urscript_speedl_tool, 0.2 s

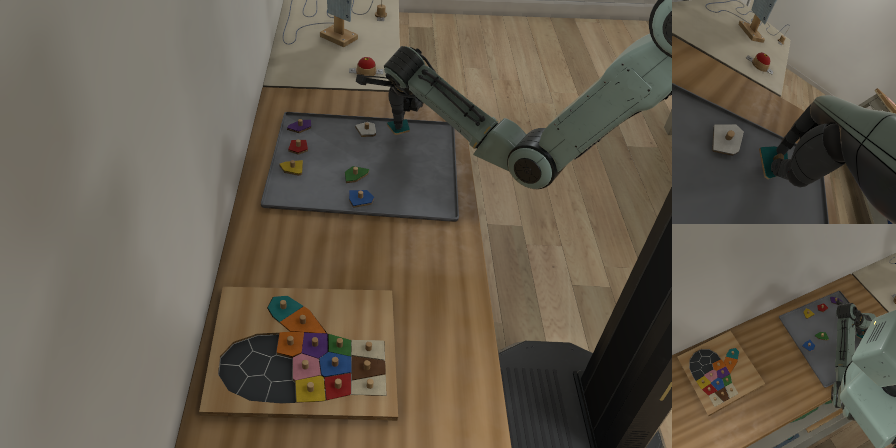R 170 985 1393, 1 100 3, 28 -3 96, 1, tips 20 40 148, 22 69 150, 8 52 86, -13 49 77. Base. Camera 1046, 1 70 72, 100 -1 0

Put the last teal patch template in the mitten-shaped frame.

speedl(in_tool([0.014, -0.212, -0.030, 0.00, 0.03, -0.81]), a=5)
rq_move(255)
set_thumb([0.000, 0.000, 0.000])
set_index([0.000, 0.000, 0.000])
set_middle([0.000, 0.000, 0.000])
set_ring([0.000, 0.000, 0.000])
set_base([0.000, 0.000, 0.00])
